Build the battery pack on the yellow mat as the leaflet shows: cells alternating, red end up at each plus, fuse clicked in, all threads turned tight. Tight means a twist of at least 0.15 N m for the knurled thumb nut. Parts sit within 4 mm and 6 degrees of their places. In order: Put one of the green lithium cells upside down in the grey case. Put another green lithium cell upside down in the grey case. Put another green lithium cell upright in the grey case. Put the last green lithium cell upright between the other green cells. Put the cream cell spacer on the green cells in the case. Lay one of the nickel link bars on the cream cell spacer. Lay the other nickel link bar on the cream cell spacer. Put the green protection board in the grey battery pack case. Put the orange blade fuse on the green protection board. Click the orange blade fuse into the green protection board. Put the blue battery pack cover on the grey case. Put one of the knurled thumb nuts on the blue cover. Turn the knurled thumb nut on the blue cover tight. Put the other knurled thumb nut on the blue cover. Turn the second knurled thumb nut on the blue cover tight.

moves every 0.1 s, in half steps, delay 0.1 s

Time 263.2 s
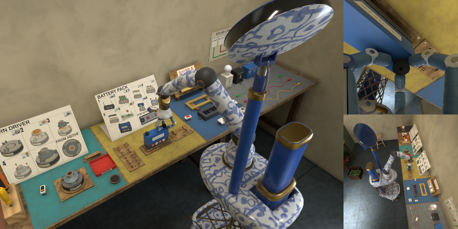C539 R491755543500600500553500585031t500475632i520511632m480510631e539644498

R500498500502382499500m499501501
R500500500500384500500t500500501i501501501
R500500500500384500500m499501501
R498498501502382499500
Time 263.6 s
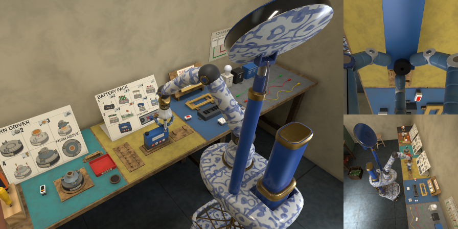C539 R491755543500600500468500595033t500475632i521512632m479511632e543643503

R498498501502384499500m500501500
R500498500500384500500m500501500
R500500500500386500500
R500500500502384499500
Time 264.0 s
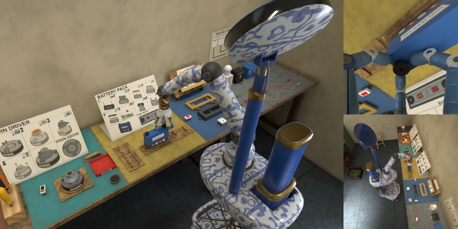C539 R491755543500600500407500536033t500475633i521512633m479512632e546643509

R500500500502384499500
R502498499502382499500
R500498500500384500500
R500498500500384500500
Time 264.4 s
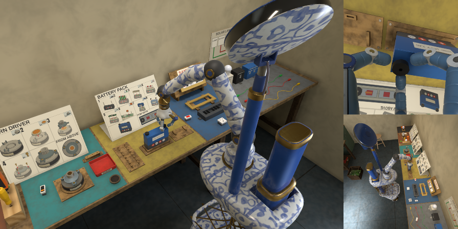C539 R491755543501600500413501451033t500475633i521512633m479512632e550644514

R500500500503384501500
R500500500503384501500
R500500500502386499500
R500498500502384499500
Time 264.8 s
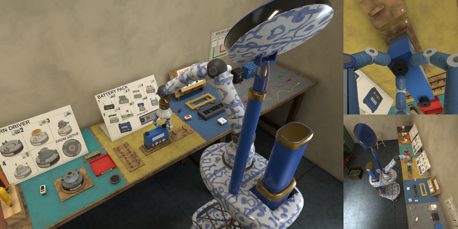C539 R491755543500600500481500402033t500475633i521512633m479512632e553645519

R500498500502386499500
R500500500501406502500
R500500500500428500500
R502500499500460500500
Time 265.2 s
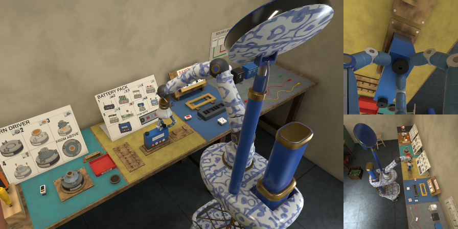C539 R491755543500600500549500413033t500475633i521512633m479512632e556647524

R500498500500486500500
hold
R500500500
hold
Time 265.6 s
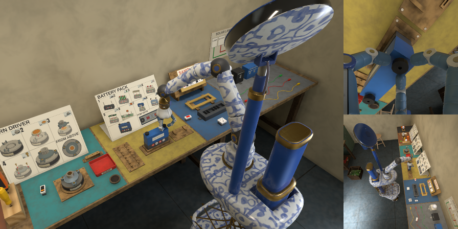C539 R491755543501600500565499424033t500475633i521512633m479512632e557648525

R500500500500502500500t500505500i496497500m504498500
R500500500500504500500
R500500500500506500500t500505500i496498500m504498500
R500500500500510500500t500504500i495498500m504497500
R500498500500520500500t500498500i495498500m504497500
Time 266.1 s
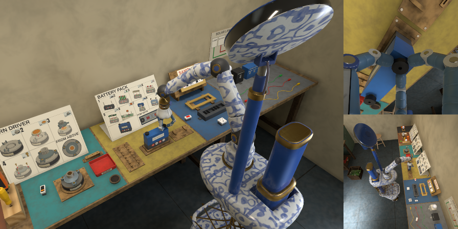C539 R491755543501600500563499422025t500479633i518510633m482511632e556648525

R500500500500538500500i499500500m502499500
R500500500498560501500t500501498i498499498m502499498
R500500500498588501500t500505497i495497496m505497496
R500500500498606501500t500507497i493496495m506495495
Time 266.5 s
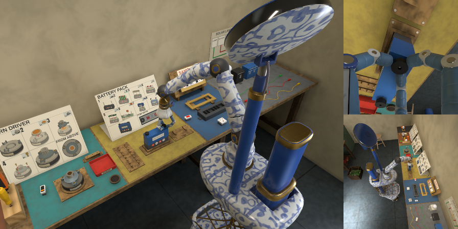C539 R491755543500600500530500405023t500479632i516509633m484510633e555646522

R500500500500610500500t500505498
R502500499497612499500
R502498499497614499500
R500498500498612501500m506496496
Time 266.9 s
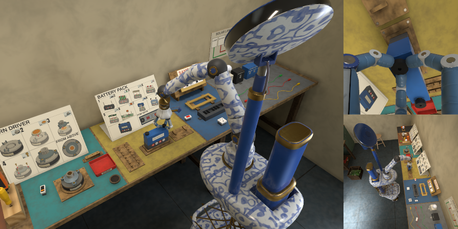C539 R491755543500600500449500414021t500480632i515509632m485510632e551644516

R500500500498612501500
R503500501497614499500
R503500501497614499500
R503500501498614501500
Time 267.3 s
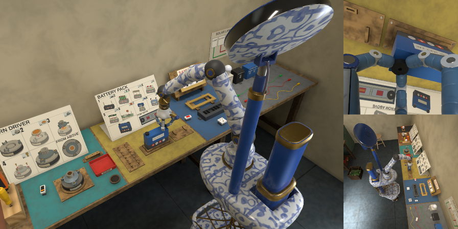C539 R490755543500600500402500481020t500481632i515509632m485510632e548644511

R502500499498612501500
R502500499497612499500
R502500499497612499500
R502502499500614500500
